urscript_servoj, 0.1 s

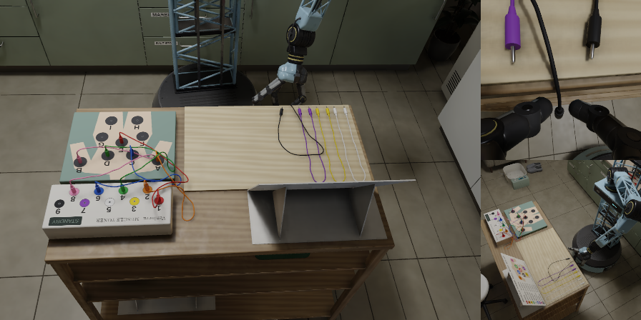R joints -57 70 -20 119 38 -21 118, 578 225 757, 50 -22 -84, -27 -96 9, 18, tips 0 -22 175, 30 125 157, 0 19 178, -30 122 160. Torso joints 654. Base. Camera 1691 -246 1970, -58 16 -80, 19 98 6
servoj([-0.9957, 1.2231, -0.3566, 2.0713, 0.6656, -0.3622, 2.0591])
rq_move(225)
set_thumb([0.000, -0.022, 0.175])
set_index([0.030, 0.125, 0.157])
set_middle([0.000, 0.019, 0.178])
set_ring([-0.030, 0.122, 0.160])
set_torso([0.654])
set_base([0.000, 0.000, 0.0000])

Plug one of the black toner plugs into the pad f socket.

servoj([-0.9952, 1.2235, -0.3559, 2.0711, 0.6653, -0.3636, 2.0596])
rq_move(239)
set_thumb([0.000, -0.018, 0.175])
set_index([0.030, 0.124, 0.157])
set_middle([0.000, 0.015, 0.178])
set_ring([-0.030, 0.125, 0.156])
set_base([0.000, 0.000, 0.0001])
